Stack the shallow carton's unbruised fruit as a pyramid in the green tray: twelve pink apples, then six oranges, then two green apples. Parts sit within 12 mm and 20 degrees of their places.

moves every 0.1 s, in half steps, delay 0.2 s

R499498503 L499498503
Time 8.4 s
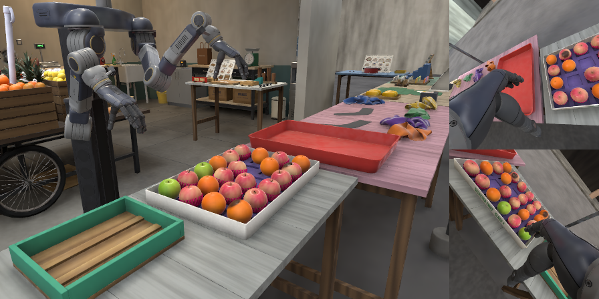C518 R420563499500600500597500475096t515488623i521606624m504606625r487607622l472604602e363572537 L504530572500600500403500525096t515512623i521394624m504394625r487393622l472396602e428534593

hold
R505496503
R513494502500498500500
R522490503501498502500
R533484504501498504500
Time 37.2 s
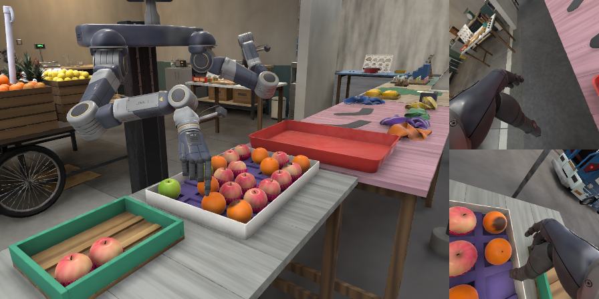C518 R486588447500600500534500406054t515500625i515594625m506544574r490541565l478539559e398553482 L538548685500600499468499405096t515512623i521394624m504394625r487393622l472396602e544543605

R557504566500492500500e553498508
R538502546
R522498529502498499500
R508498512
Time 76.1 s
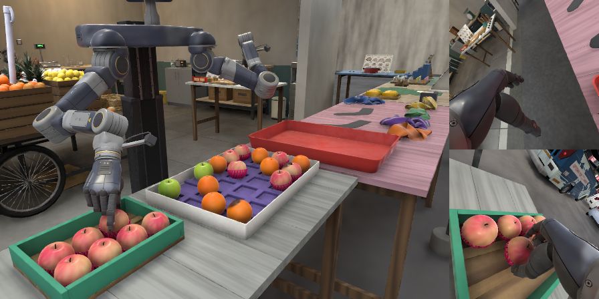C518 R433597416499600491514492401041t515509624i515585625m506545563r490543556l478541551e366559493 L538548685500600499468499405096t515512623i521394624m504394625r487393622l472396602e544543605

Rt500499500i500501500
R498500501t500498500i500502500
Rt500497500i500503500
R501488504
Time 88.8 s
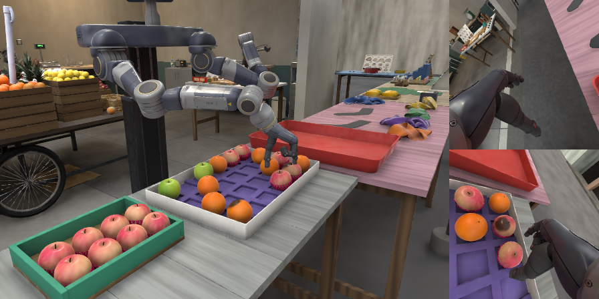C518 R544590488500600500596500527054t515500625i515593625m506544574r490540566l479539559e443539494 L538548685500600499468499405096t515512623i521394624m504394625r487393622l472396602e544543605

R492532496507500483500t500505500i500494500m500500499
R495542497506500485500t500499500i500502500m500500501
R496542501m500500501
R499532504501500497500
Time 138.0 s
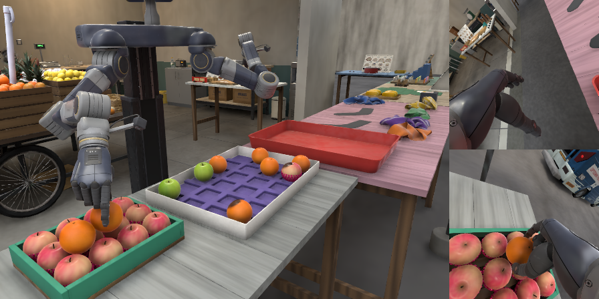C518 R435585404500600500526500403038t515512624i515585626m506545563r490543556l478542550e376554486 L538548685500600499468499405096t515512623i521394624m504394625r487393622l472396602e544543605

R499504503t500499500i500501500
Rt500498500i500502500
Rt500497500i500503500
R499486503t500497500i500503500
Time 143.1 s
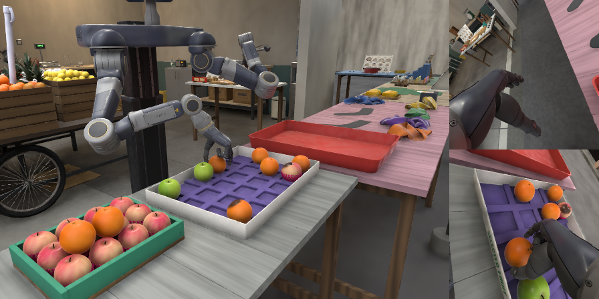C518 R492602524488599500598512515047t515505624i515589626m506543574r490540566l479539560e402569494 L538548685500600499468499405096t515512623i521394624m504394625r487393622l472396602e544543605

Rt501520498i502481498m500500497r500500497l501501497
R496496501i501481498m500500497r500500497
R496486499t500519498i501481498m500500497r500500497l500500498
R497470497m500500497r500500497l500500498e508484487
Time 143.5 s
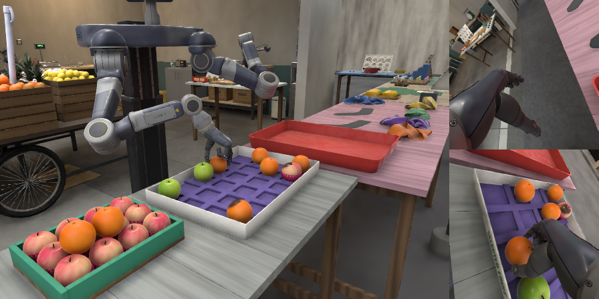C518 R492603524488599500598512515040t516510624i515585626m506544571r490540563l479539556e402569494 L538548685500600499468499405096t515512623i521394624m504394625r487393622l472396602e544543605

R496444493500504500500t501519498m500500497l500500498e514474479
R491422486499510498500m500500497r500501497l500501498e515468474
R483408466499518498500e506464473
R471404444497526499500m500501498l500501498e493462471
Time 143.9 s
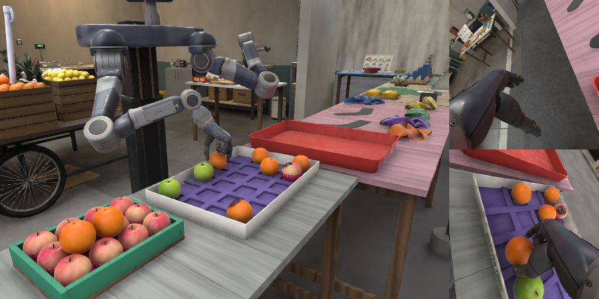C518 R492596523488599501598512513039t515510624i515584626m506544567r490540559l479540554e403566491 L538548685500600499468499405096t515512623i521394624m504394625r487393622l472396602e544543605

R461422418497534499500e472472478
R453448400497538499500m500501498r500501499l500501499e451484484
R448474391499540496500e438498497
R446494387497544497500e435506506
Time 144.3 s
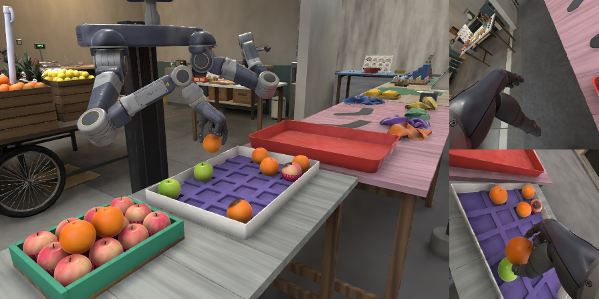C518 R488579514490599501599510498039t515511624i515584626m506544564r490541557l478541552e401559486 L538548685500600499468499405096t515512623i521394624m504394625r487393622l472396602e544543605

R446504385497546497500r499501499e439508513
R446504385497546497500e448508515
R446504385497546497500e456506512
R446506387495546497500e466504511
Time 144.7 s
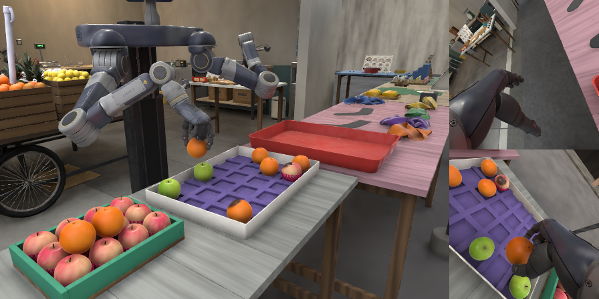C518 R476575487493600503592507462039t515511624i515584626m506545563r490542556l478542551e387560487 L538548685500600499468499405096t515512623i521394624m504394625r487393622l472396602e544543605

R446506387495546497500e473500509
R446506387497544497500e478498505
R446506387497542497500e485494501
R447506389497542499500e490490495
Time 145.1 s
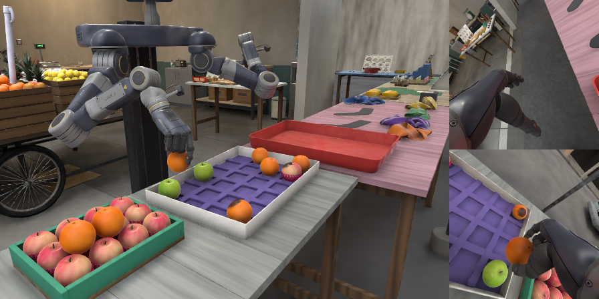C518 R465576461497600502574504433039t515511624i515584626m506545563r490542556l478542551e379561490 L538548685500600499468499405096t515512623i521394624m504394625r487393622l472396602e544543605

R447506389496538499500e496488493
R450510390495534497500e499488492
R456514405497528497500e501490491
R464518423497520499500e504492492
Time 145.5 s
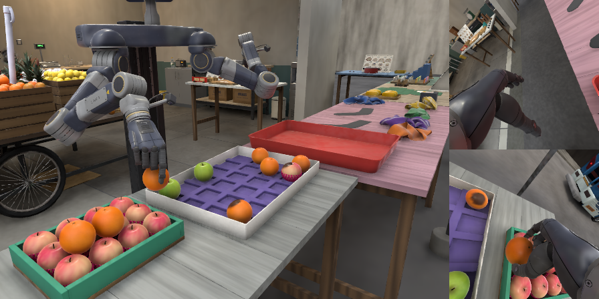C518 R453578436499600502549502413039t515511624i515584626m506545563r490542556l478542551e376559489 L538548685500600499468499405096t515512623i521394624m504394625r487393622l472396602e544543605

R478518451
R488518477498504501500
R496510493
hold
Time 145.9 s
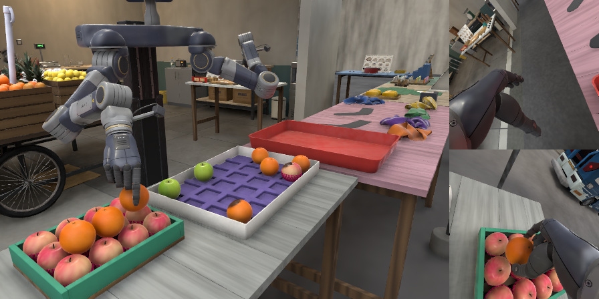C518 R446582418500600501535501406039t515511624i515584626m506545563r490542556l478542551e377557487 L538548684500600499468500405096t515512623i521394624m504394625r487393622l472396602e544543605

hold
hold
hold
R501498504
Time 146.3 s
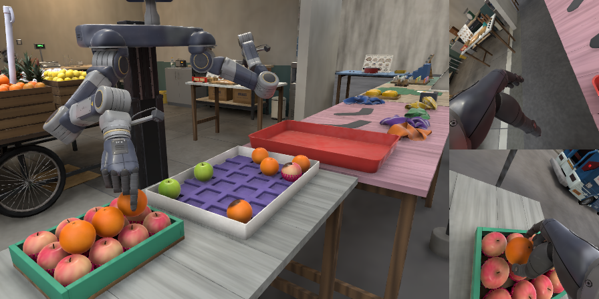C518 R445584417500600500535500406039t515511624i515584626m506545563r490542556l478542551e377557488 L538548685500600499468499405096t515512623i521394624m504394625r487393622l472396602e544543605

hold
hold
hold
R499504503
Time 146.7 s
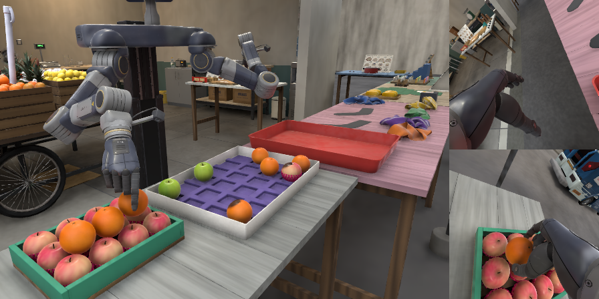C518 R446584417500600500535500406039t515511624i515584626m506545563r490542556l478542551e377558488 L538548685500600499468499405096t515512623i521394624m504394625r487393622l472396602e544543605

R499512504
R499516504
R499514503t500514499i501486499r500501500
R498510501t500505500i500495500r500501500
R498504501t500499500i500501500r500499500
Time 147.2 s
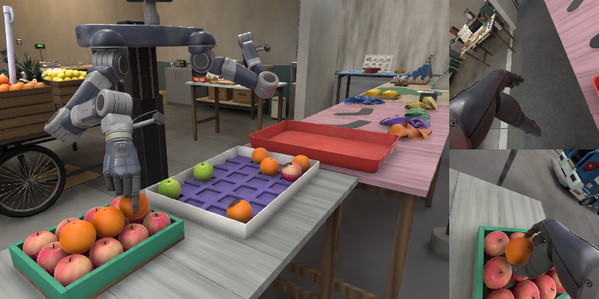C518 R446587418500600500535500406039t515511624i515584626m506545563r490542556l478542551e377559489 L538548685500600499468499405096t515512623i521394624m504394625r487393622l472396602e544543605

R499500503t500498500i500502500r500499500
Rt500497500i500503500
R501486504t500497500i500503500
R507474508500498500500t500495500i500504500m500500501
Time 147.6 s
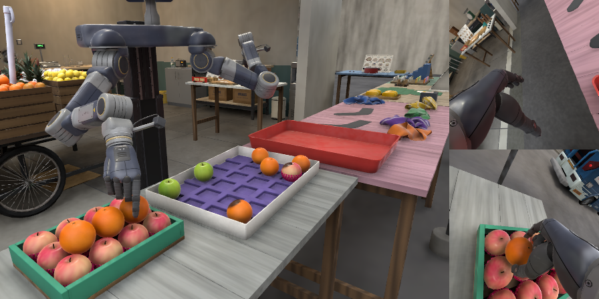C518 R446588418500600500535500406042t515508624i515586626m506545563r490542556l478542551e377560489 L538548685500600499468499405096t515512623i521394624m504394625r487393622l472396602e544543605

R523462526500496500500t500493500i500505500m500499505r500498503l500500503
R543458547500492500500m500498507r500499506l501498505e511486488
R565472571500482500500i500503500m500498508r500499505l500499503e516494493
R580494590500474500500m500500506l501498504e525506498
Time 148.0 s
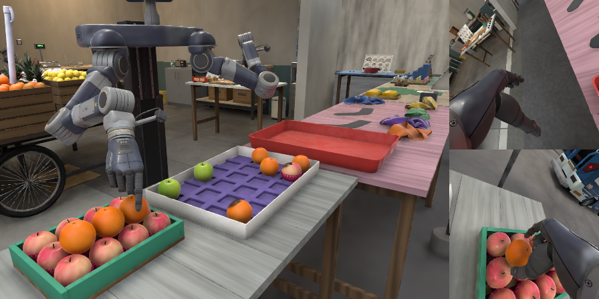C518 R448583420500600500536500407050t515503625i515591626m506544564r490541557l478542552e378558488 L538548685500600499468500405096t515512623i521394624m504394625r487393622l472396602e544543605

R586506596500470500500m500501504r500500502e532514500
R588510595500468500500r500500502l501499503e535510499
R588510595502466499500r500500502l500500502e539508498
R587510594502464499500m500500501r500500502l500500502e543504497
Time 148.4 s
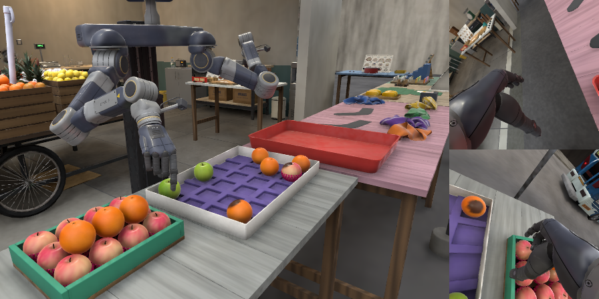C518 R465581438500600499552500414054t515500625i515594626m506543573r490540562l479539557e383559487 L538548685500600499468499405096t515512623i521394624m504394625r487393622l472396602e544543605

R587510594500460500500r500500502e547502495
R588510595500460500500r500500502e551498494
R586510596501460497500e555496495
R585510594501460497500e560494497
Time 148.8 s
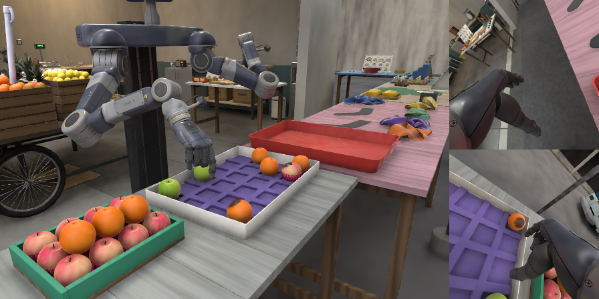C518 R484583459500600500573500432054t515500625i515594626m506544574r490540565l478539559e392560487 L538548685500600499468499405096t515512623i521394624m504394625r487393622l472396602e544543605

R587508594500462500500e567490499
R587508594500462500500e573488504
R585510594501462497500e575488509
R585510594501464497500e576486513
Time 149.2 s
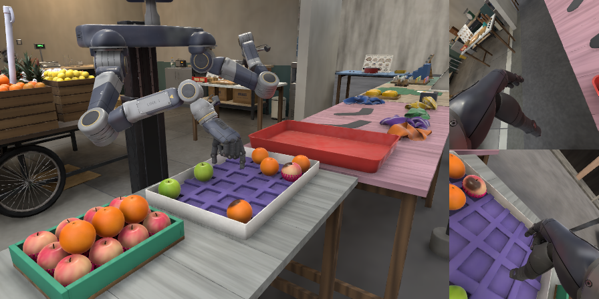C518 R504586480499600500590500457054t515500625i515594626m506544574r490540566l478539560e405558486 L538548685500600499468499405096t515512623i521394624m504394625r487393622l472396602e544543605

R585510594499468498500e582482520
R585508592499472498500e584482525
R575506583499476498500e576482528
R562506568499482498500e564484530
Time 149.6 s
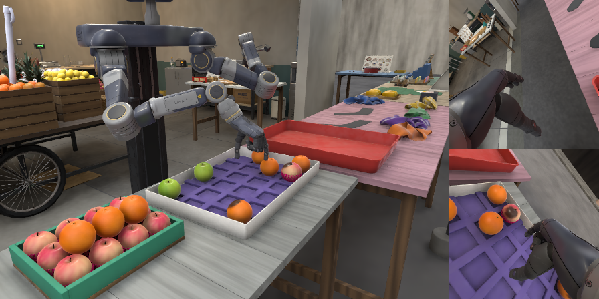C518 R523588501499600500598501483054t515500625i515594626m506544574r490540566l478539560e423555489 L538548685500600499468499405096t515512623i521394624m504394625r487393622l472396602e544543605

R542504545501490497500
R524502528
R508498512
hold
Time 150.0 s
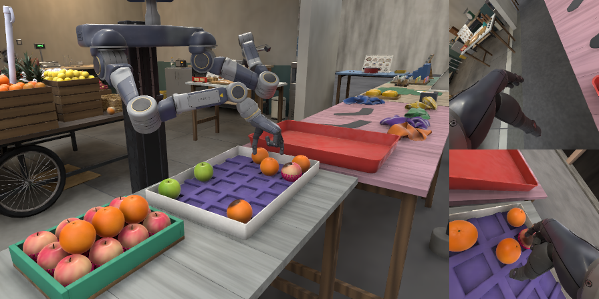C518 R537590516500600500600500497054t515500625i515594626m506544574r490540566l478539560e437551495 L538548685500600499468499405096t515512623i521394624m504394625r487393622l472396602e544543605

hold
hold
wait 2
R496500499
hold
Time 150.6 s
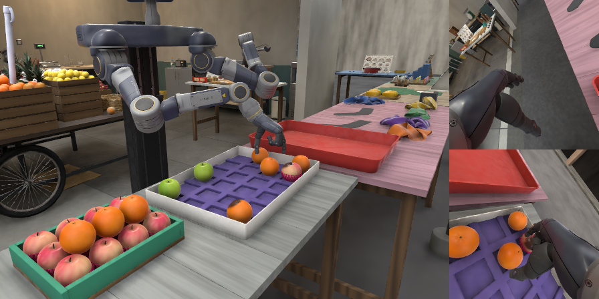C518 R539590518500600500600500497054t515500625i515594626m506544574r490540566l478539560e438551496 L538548685500600499468499405096t515512623i521394624m504394625r487393622l472396602e544543605

R496498499
hold
hold
R499504498503500503500t500502500i500498500
R501510497504500507500t500504500i500496500r500500499
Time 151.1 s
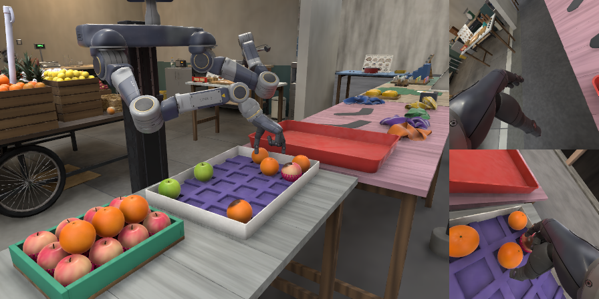C518 R539590517500600500600500497054t515500625i515594626m506544574r490540566l478539560e438551496 L538548685500600499468499405096t515512623i521394624m504394625r487393622l472396602e544543605

R503518495511500513500t500501500i500498500r501500500
R503528495514500518500t500506500i500495500m500500499r500500499l500500499
R501538497513500515500t500499500i500501500m500500501r500500501l501500500
R497544499509500510500m500500501
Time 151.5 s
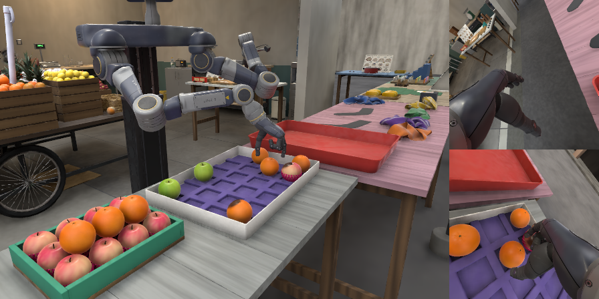C518 R539593517492600506600508497050t515502625i515591626m506544574r490540566l479539560e440551497 L538548685500600499468499405096t515512623i521394624m504394625r487393622l472396602e544543605

R496536499
R496522501t500504500i501497500
R497510503t500511500i501489500m500500499
Ri500489500
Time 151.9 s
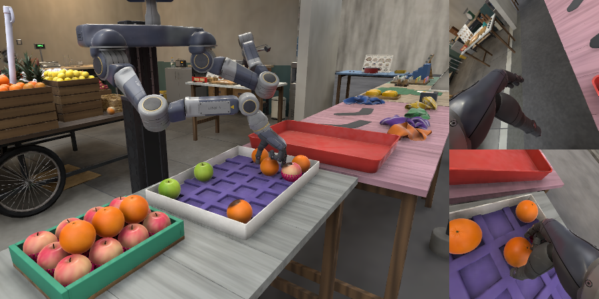C518 R539602517486598512599514497051t515502625i515591626m506544575r490540567l479539560e443552500 L538548685500600499468499405096t515512623i521394624m504394625r487393622l472396602e544543605

Rt500501500i500489500
Rt500504500i500495500r500500499
Rt500513499i501489499m500500497r500500497l500500498
R496496499t501522498i502485498l500500497
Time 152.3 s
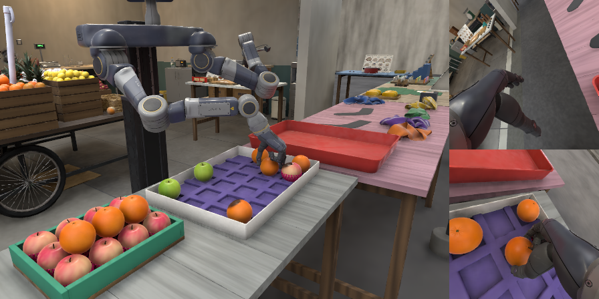C518 R539602517486598512599514497042t515507625i515585626m506544574r490540567l479539560e443552501 L538548685500600499468499405096t515512623i521394624m504394625r487393622l472396602e544543605

R492486496t501520499m500500497r500500497
R486472488t501521498i501480498m500500497r500500497l501500497
R465456471500504500500i501480498m500500497r500500497e473490469
R444448451500510500500m500500497r500500497l501500498e452492457
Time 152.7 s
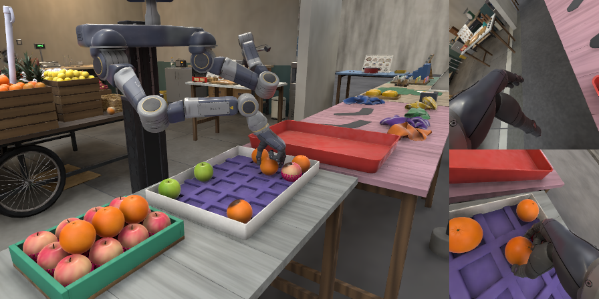C518 R538601516486598512599514497039t515510625i516584625m506544571r490540563l479539557e442552500 L538548685500600499468499405096t515512623i521394624m504394625r487393622l472396602e544543605

R423448432498516501500m500500497r500500497l500500498e433502455
R407452421497520499500e420508455
R401460416497524499500t502519498m500500497r500501497l500500498e414510461
R401466415496528501500e414508469
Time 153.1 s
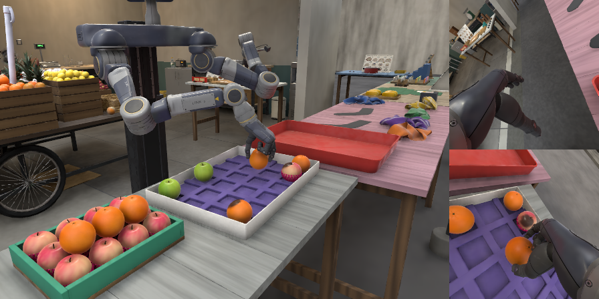C518 R526591504488599512598514488039t514510624i515584625m506544567r490540560l479539554e432552492 L538548685500600499468499405096t515512623i521394624m504394625r487393622l472396602e544543605

R400468413496530501500e417506477
R398470413496532501500m500501498r499501499l500501499e417506485
R398472413496534501500e419506491
R398474411496534501500e423504496
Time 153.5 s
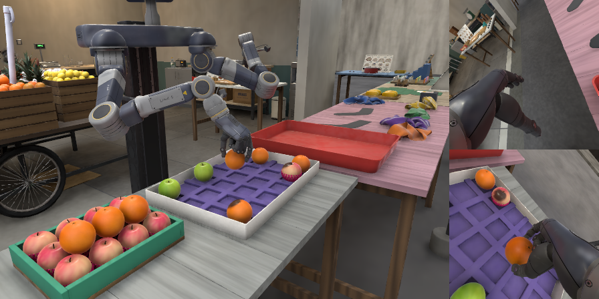C518 R504583485491599511594512467039t515510625i515583625m506544564r491541557l479539552e412554484 L538548685500600499468499405096t515512623i521394624m504394625r487393622l472396602e544543605

R398474411496534501500r500501499l500501499e426502499
R400474413496536499500e431498501
R401474415494536500500e436496504
R401472415494536502500e443496506
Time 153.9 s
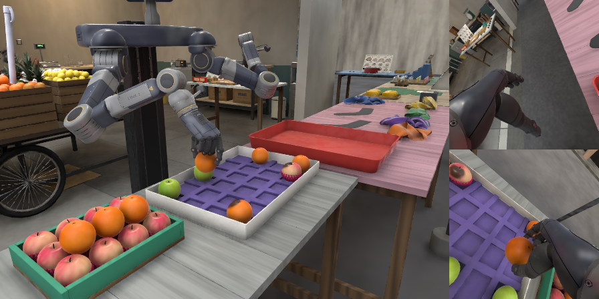C518 R483578466494599510582511444039t515510625i515583625m506545563r490542556l478541551e395555483 L538548685500600499468499405096t515512623i521394624m504394625r487393622l472396602e544543605

R400472413496536501500e449492506
R400472413496536499500e451490505
R401474415494536500500e455486504
R401474415494536500500e461484504
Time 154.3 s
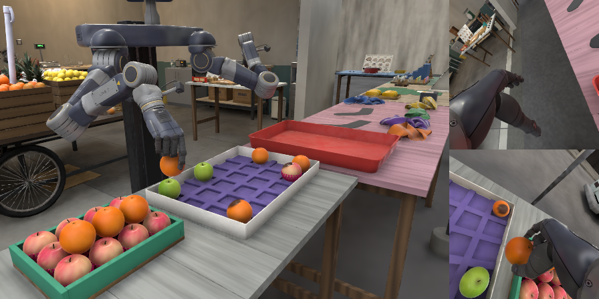C518 R461572446497600508563508423039t515510625i515583625m506545563r490542556l478541551e381555485 L538548685500600499468499405096t515512623i521394624m504394625r487393622l472396602e544543605

R401474415496534499500e465482503
R401480415496532499500e469482502
R401488415494532500500e473484502
R401498415494530500500e480488502
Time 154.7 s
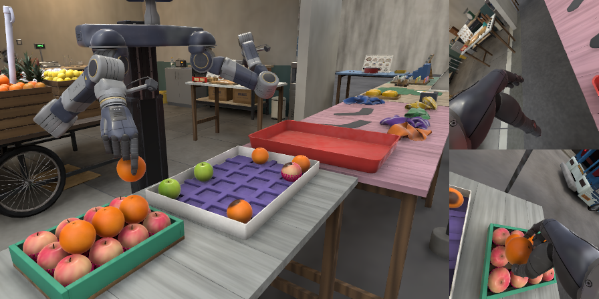C518 R440567427499600505541505409039t515510625i515583625m506545563r490542556l478541551e372552486 L538548685500600499468499405096t515512623i521394624m504394625r487393622l472396602e544543605

R403516416496528501500e484492503
R409536422496526501500e489502506
R433560442496520499500e495516512
R457572464496516499500
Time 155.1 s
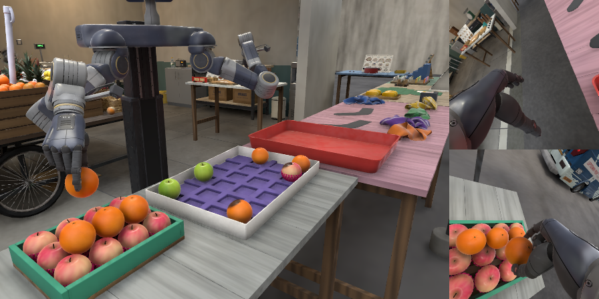C518 R421568410500600502522502402039t515510625i515583625m506545563r490542556l478541551e367549487 L538548685500600499468499405096t515512623i521394624m504394625r487393622l472396602e544543605

R478560484
R493540498498504501500
R501518502
hold
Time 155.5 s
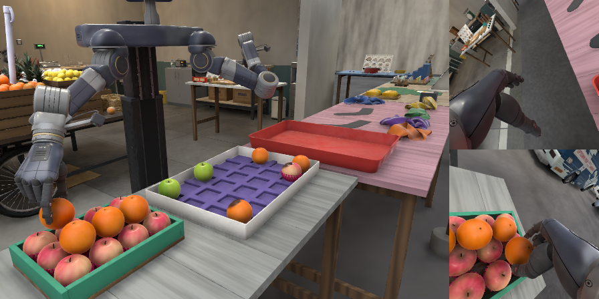C518 R410583400500600500510500400039t515510625i515583625m506545563r490542556l478541551e366553489 L538548684500600500468500405096t515512623i521394624m504394625r487393622l472396602e544543605

hold
hold
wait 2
R502498506
hold
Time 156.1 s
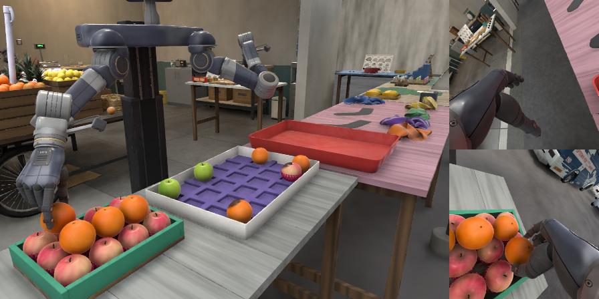C518 R410584400500600500509500400039t515510625i515583625m506545563r490542556l478541551e367555490 L538548685500600500468500405096t515512623i521394624m504394625r487393622l472396602e544543605

hold
R501496502
hold
R501498502
R499504503
R499512503
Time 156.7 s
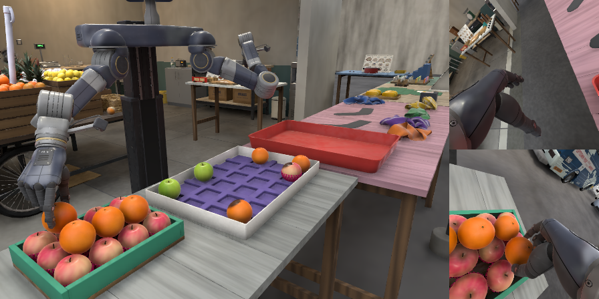C518 R411584401500600500509500400039t515510625i515583625m506545563r490542556l478541551e367555490 L538548685500600500468500405096t515512623i521394624m504394625r487393622l472396602e544543605

R499516503
R499516503t500515499i501485499r500501500
R499508503t500505500i500495500
R499502503t500499500i500501500r500499500
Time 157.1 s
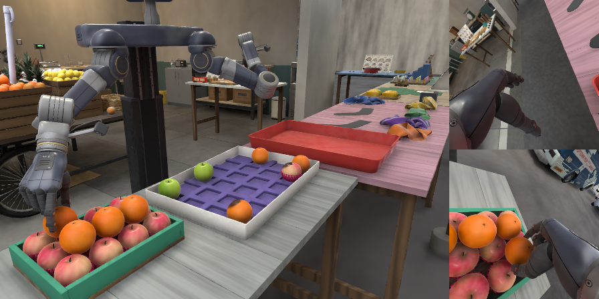C518 R411587401500600500509500400039t515510625i515583625m506545563r490542556l478541551e367556491 L538548685500600500468500405096t515512623i521394624m504394625r487393622l472396602e544543605

R499500503t500498500i500502500r500499500
Rt500497500i500503500
R501486504t500497500i500503500
R504472507t500495500i500504500m500500501r500500501l500500501
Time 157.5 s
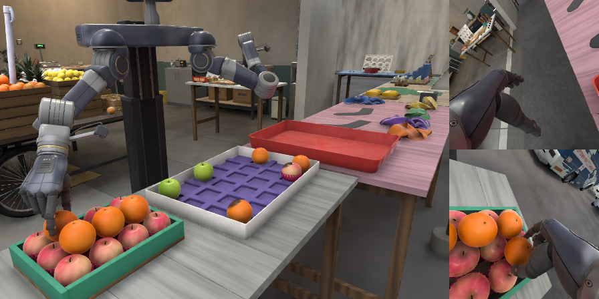C518 R411588401500600500509500400043t515508625i515586625m506545563r490541556l478541551e367557491 L538548685500600499468500405096t515512623i521394624m504394625r487393622l472396602e544543605

R518452522500496500500t500494500i500506500m500499505r500500503l500499503e493484492
R532436540500492500500t500495500m500498507r500499503e491482492
R553442567500486500500m500499508r500499507l501498505e496494499
R570458587500480500500m500500506r500499505l500500504e501508504
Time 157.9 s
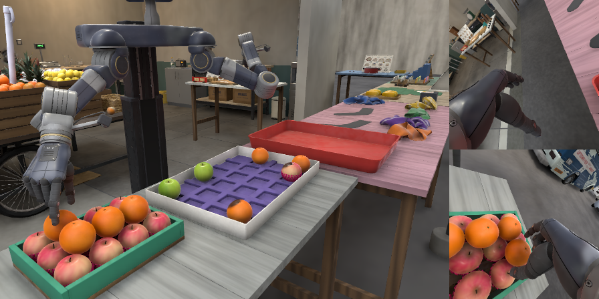C518 R414581404500600500511500401051t515502625i515592625m506544566r490541558l478541553e366555490 L538548684500600500468500405096t515512623i521394624m504394625r487393622l472396602e544543605

R580478598502476499500r500500504l500500503e506516506
R583490601502474499500m500500502r500500502l500500502e511518507
R583500601502472499500r500500502e516518505
R583508601502470499500m500500501l501500501e520520504
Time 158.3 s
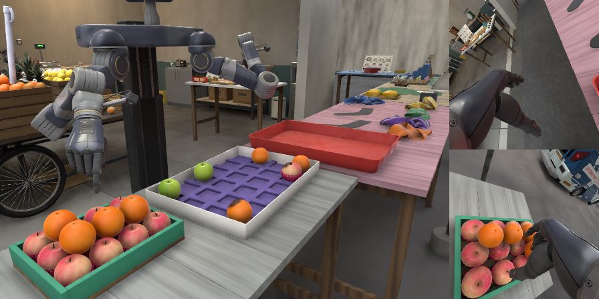C518 R429573423500600499526499404053t515500625i515593625m506543573r490540564l478540557e366556491 L538548685500600499468500405096t515512623i521394624m504394625r487393622l472396602e544543605

R585512601502468499500l501500501e524520503
R583514601502468499500r500500501e528518501
R583514599500468500500e531514498
R583514599500466500500l500500501e536512495
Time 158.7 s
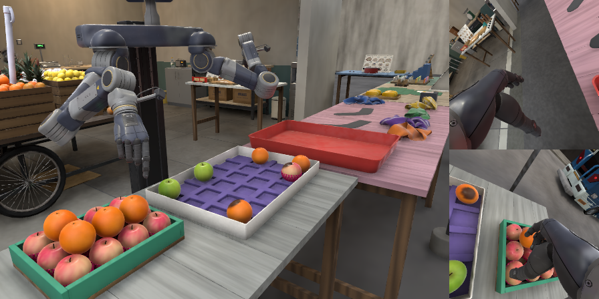C518 R448575444500600500547500412053t515500625i515593625m506543574r490540566l479539559e370561493 L538548685500600499468500405096t515512623i521394624m504394625r487393622l472396602e544543605

R583514599502466499500e542510493
R583514599502466499500e546506491
R581512600500464500500e551504490
R581514600500464500500e557502488
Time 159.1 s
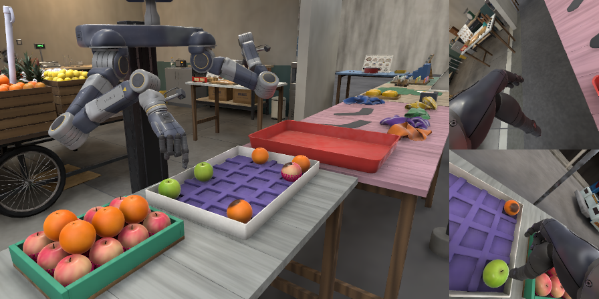C518 R466578466500600500568500427053t515500625i515593625m506543574r490540566l479539560e377563492 L538548685500600499468499405096t515512623i521394624m504394625r487393622l472396602e544543605

R583514599502466499500e563500488
R582512597501466497500e568496490
R580514598501466497500e572494494
R580514598500468500500e579492497
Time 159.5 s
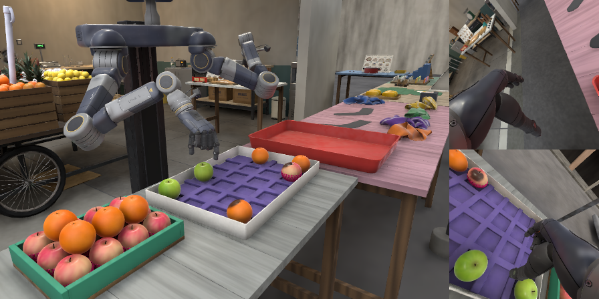C518 R482581485499600500583501445053t515500625i515593625m506543574r490540566l479539560e390563489 L538548685500600499468499405096t515512623i521394624m504394625r487393622l472396602e544543605

R581512600499468498500e585490502
R581512600501470497500e585488508
R580514598501472497500e587488516
R582512597499472498500e589484521
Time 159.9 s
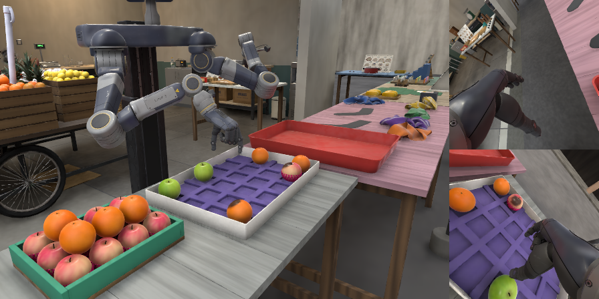C518 R503584510500600500595500470053t515500625i515593625m506543574r490540566l479539560e408562489 L538548685500600499468499405096t515512623i521394624m504394625r487393622l472396602e544543605

R580512598499474498500e592482529
R580512596501478497500e588482537
R570512587502482499500e576482540
R559508571501486497500e563484538
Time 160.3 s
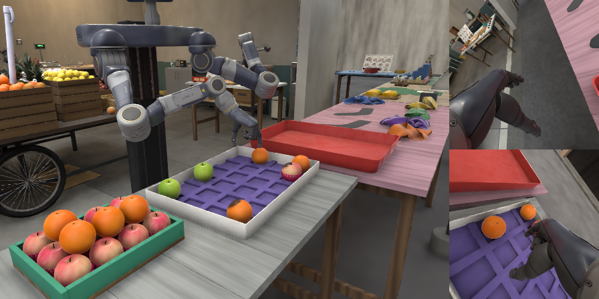C518 R521588532499600500599501490053t515500625i515593625m506543574r490540566l479539560e428558493 L538548685500600499468499405096t515512623i521394624m504394625r487393622l472396602e544543605

R539506548501492497500
R521502527
R509500510499500498500
hold
